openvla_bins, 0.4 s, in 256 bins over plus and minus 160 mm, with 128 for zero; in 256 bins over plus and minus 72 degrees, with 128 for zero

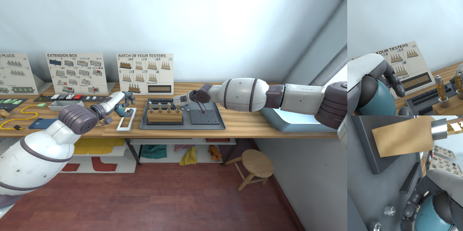R 33 -83 818, -9 1 100, -99 9 -9, 0, tips 24 42 133, 27 70 136, 9 54 85. L -217 -44 622, 39 25 89, -7 97 -24, 10, tips 24 -36 133, 26 -80 135, 9 -54 93. Base. Head 0 45. Camera 543, 0 -71 -71

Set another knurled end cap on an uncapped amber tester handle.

127 121 118 107 137 138 0 128 129 128 128 128 128 128 128 125 128 128 128 128 128 128 23 128 128 128 128 128 128 128 128 128 128 128 128 128 128
